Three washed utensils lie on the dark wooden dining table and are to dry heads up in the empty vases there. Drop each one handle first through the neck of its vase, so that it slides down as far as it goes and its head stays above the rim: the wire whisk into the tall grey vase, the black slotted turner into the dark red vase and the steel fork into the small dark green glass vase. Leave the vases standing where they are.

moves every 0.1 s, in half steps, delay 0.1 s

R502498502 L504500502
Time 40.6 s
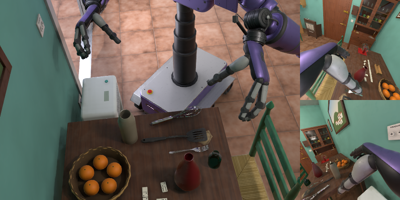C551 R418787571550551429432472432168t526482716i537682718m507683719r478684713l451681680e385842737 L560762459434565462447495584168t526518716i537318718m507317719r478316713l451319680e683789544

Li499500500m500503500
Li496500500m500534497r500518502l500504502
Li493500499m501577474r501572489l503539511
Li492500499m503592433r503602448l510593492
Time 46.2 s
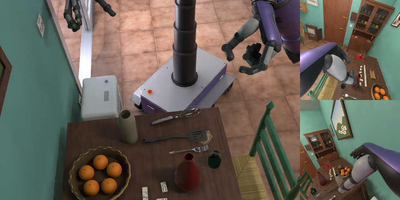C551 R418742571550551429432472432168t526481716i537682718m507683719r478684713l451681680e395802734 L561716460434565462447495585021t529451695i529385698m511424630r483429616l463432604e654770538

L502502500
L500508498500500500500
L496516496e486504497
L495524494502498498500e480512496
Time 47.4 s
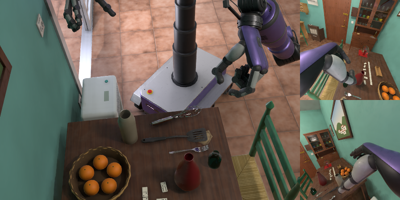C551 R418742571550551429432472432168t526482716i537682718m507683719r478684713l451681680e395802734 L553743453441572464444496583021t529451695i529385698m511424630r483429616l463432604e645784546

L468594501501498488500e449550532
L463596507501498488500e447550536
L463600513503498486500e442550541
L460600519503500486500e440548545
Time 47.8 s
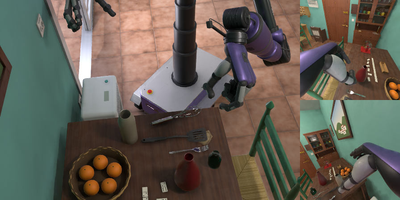C551 R418743571550551429432472432168t526482716i537682718m507683719r478684713l451681680e395802734 L546764453449578464443500582021t529451695i529385698m511424630r483429616l463432604e637794554

L456600524501502486500e440548549
L453600530501502484500e440546551
L453596538501502484500e437542553
L450590544499504484500e437540557
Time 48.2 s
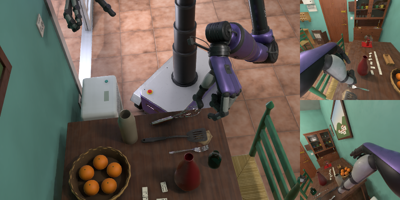C551 R418742571549551429432472432168t526481716i537682718m507683719r478684713l451681680e395802734 L537786459458584467445506583021t529451695i529385698m511424630r483429616l463432604e627805567

L450588550499504482500e437538559
L447580554499506484500e437534557
L447572558499506484500e439530557
L449566560499508484500e439526555
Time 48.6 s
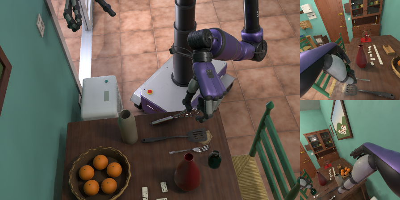C551 R418743571550551430432472432168t526482716i537682718m507683719r478684713l451681680e395802734 L526805469469589467449514585021t529451695i529385698m511424630r483429616l463432604e617813581

L449556560499508486500e441520555
L449550560499508488500e444518552
L451542560499510488500e448514548
L455534559499510488500e450512544
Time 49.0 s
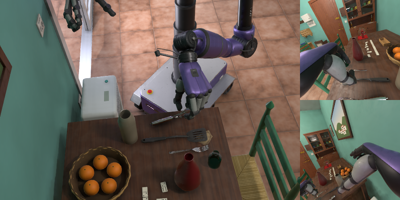C551 R418742571550551430432472432168t526481716i537682718m507683719r478684713l451681680e395802734 L516818482479592467456521587021t529451695i529385698m511424630r483429616l463432604e607818596

L457528555499508490500e452508542
L460522551499508492500e455506536
L464516547498508494500e459504531
L471512542500506494500e464502525
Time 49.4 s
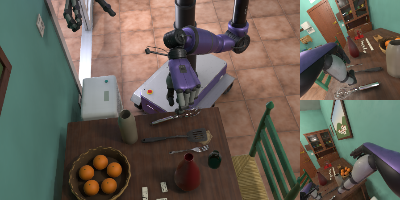C551 R418742571550551430432472432168t526481716i537682718m507683719r478684713l451681680e395802734 L507823493486593466463527589021t529451695i529385698m511424630r483429616l463432604e600820608

L473510536500506494500e466500519
L477506530498506496500e469500514
L484504525e473502508
L491500517500502500500e478500500
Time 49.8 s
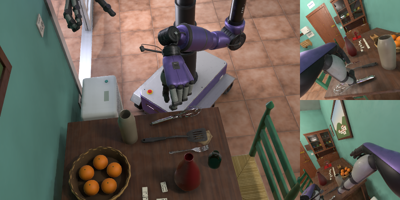C551 R418743571550551429432472432168t526482716i537682718m507683719r478684713l451681680e395802734 L501825501489593465468530590021t529451695i529385698m511424630r483429616l463432604e595821615

L493500509500502500500e480498494
hold
L502500502
hold
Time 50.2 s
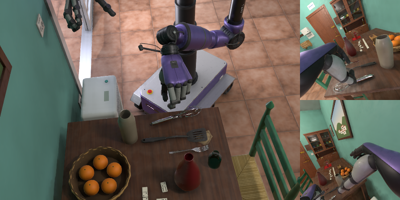C551 R418742571550551429432472432168t526481716i537682718m507683719r478684713l451681680e395802734 L500826502489593465469531590021t529451695i529385698m511424630r483429616l463432604e594821617

hold
L503512506502500498500e501498466
L503530508504500496500e517496445
L503548506506502497500e530494430
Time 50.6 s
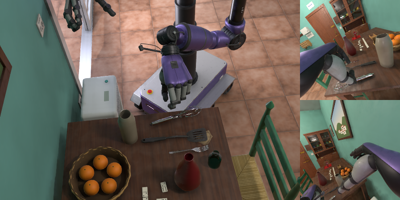C551 R418742571550551429432472432168t526481716i537682718m507683719r478684713l451681680e395802734 L500828503490593466469530590021t529451695i529385698m511424630r483429616l463432604e596821616

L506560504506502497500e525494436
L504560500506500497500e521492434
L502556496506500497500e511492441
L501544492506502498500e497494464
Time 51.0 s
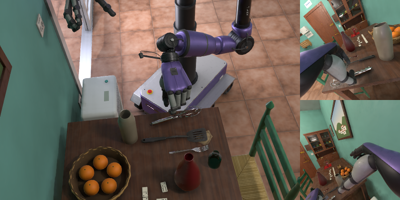C551 R418742571550551429432472432168t526481716i537682718m507683719r478684713l451681680e395802734 L501840504493594468469529591021t529451695i529385698m511424630r483429616l463432604e605820605

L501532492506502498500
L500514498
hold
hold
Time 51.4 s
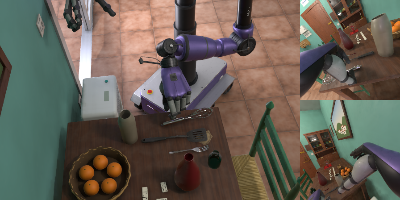C551 R418742571550551429432472432168t526482716i537682718m507683719r478684713l451681680e395802734 L501847502494595471470526592021t529451695i529385698m511424630r483429616l463432604e606819602

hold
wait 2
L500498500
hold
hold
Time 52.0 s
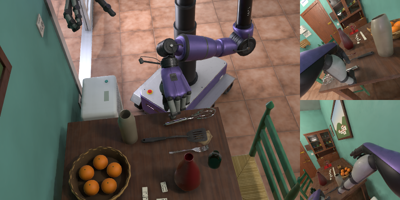C551 R418742571550551429432472432168t526481716i537682718m507683719r478684713l451681680e395802734 L501847502493595471470526592021t529451695i529385698m511424630r483429616l463432604e606819602

hold
L514500499500502500500
L528500496500504502500
L545500494500504502500
L553498492498506502500e547492486
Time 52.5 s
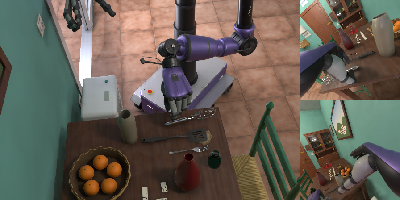C551 R418742571550551429432472432168t526481716i537682718m507683719r478684713l451681680e395802734 L503847502493596471472526592021t529451695i529385698m511424630r483429616l463432604e610819602

L553498490498506502500e552490482
L551500490498506500500e543488485
L541500493e529490488
L530498496500502500500
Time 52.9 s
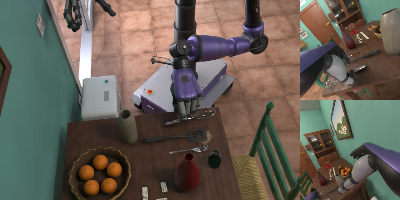C551 R418742571550550429432472432168t526481716i537682718m507683719r478684713l451681680e395802734 L514847499491595471476526593021t529451695i529385698m511424630r483429616l463432604e624817601

L518498499
hold
hold
hold
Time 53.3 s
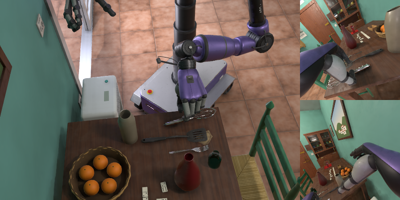C551 R418742571550551429432472432168t526481716i537682718m507683719r478684713l451681680e395802734 L518847499490595471477526594021t529451695i529385698m511424630r483429616l463432604e629815601

L500500502
L502504502500498498500
L502508504500496498500
L500508506498496500500
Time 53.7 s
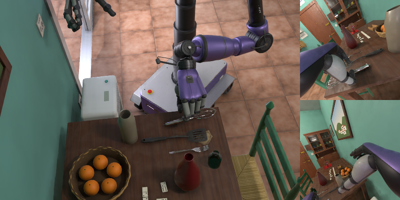C551 R418742571550551429432472432168t526481716i537682718m507683719r478684713l451681680e395802734 L518847499491595471476526594021t529451695i529385698m511424630r483429616l463432604e628815601

L500508506498496500500
L502510506500496500500
L502510504500496498500
L502510504
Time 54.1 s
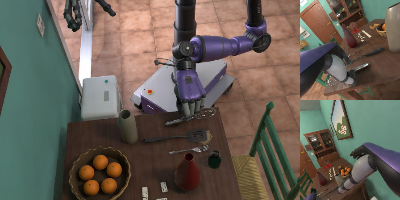C551 R418742571550551429432472432168t526481716i537682718m507683719r478684713l451681680e395802734 L518850499492595471473527593021t529451695i529385698m511424630r483429616l463432604e626816603

L502510502500498500500
L502510502
L502510502
L502510502
